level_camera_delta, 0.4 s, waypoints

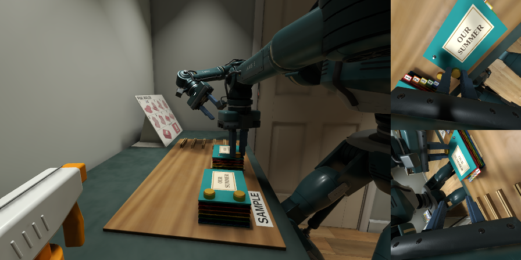R 77 75 696, 61 62 -49, -53 78 32, 42. L 123 171 503, 0 100 0, 96 0 29, 20. Base. Camera 887, 0 21 98, 100 0 0

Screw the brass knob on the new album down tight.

R500500500500500500500 L500500500500500500511 B500500500
